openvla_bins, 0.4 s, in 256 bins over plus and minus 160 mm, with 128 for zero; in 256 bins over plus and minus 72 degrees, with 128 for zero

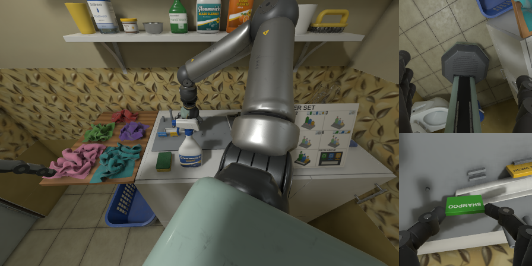R -49 -47 752, -1 55 84, -100 -8 4, 46, tips 0 -33 145, 23 93 137, 0 30 146, -23 94 136. L -391 134 261, 0 74 68, 49 -59 64, 126, tips 0 76 145, 23 -74 147, 0 -74 147, -23 -74 147. Base. Head -61 42. Camera 1408, 0 -74 -68

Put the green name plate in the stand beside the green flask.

170 101 136 135 150 146 64 128 128 128 128 127 129 128 128 128 128 127 129 128 128 128 128 128 128 255 128 128 128 128 128 128 128 128 128 128 128 128 128 128 128 128 128
